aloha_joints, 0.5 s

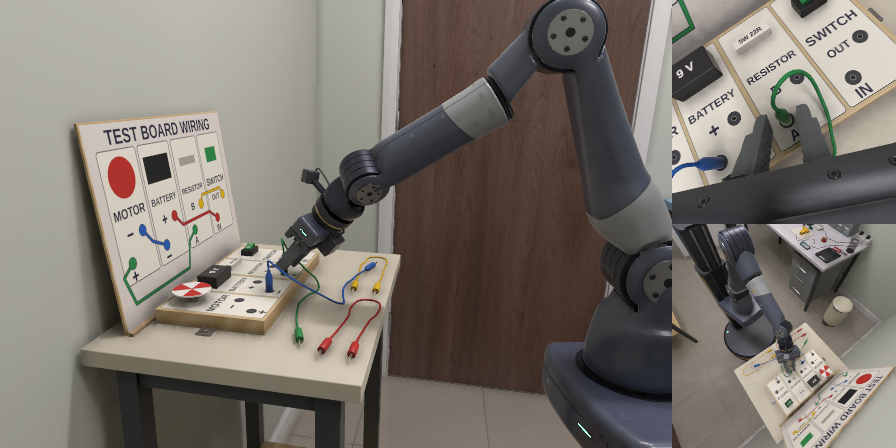R joints 12 31 91 -39 22 52, 607 -169 50, 56 -36 -75, -54 -84 0, 26. Torso joints 361. Base. Camera 552 686 349, -3 -97 -26, -100 3 1
[0.209, 0.548, 1.591, -0.673, 0.386, 0.910, 0.24, 0.361, 0.000, 0.000, 0.000]

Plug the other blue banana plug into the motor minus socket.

[0.193, 0.495, 1.622, -0.676, 0.423, 0.894, 0.24, 0.361, 0.000, 0.000, 0.000]
